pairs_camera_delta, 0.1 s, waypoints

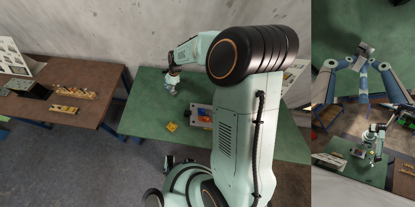R 103 -104 732, -1 49 87, -77 56 -32, 10, tips 0 -26 146, 5 4 145, -5 4 146. Base. Camera 1506, 0 -50 -87

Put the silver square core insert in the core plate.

position x=+54 y=+19 z=-21 rotation rx=+0.1 ry=+13.3 rz=+22.5 grip=+8 thumb thumb_x=+0 thumb_y=+25 thumb_z=-12 index index_x=-27 index_y=-17 index_z=-23 middle middle_x=+27 middle_y=-17 middle_z=-25 | base forward=+0 left=+0 turn_left=+0.0
